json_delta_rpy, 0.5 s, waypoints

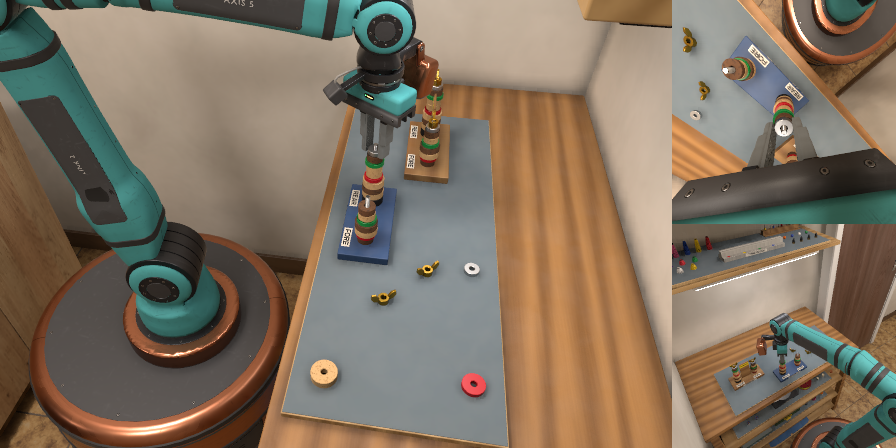R 475 39 150, 0 0 -100, -82 57 0, 24. Camera 496 -712 712, -8 70 -71, 99 12 0

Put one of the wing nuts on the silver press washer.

{"arm": {"position": {"x": -0.1, "y": -0.1, "z": 4.5}, "grip": 0.32}}
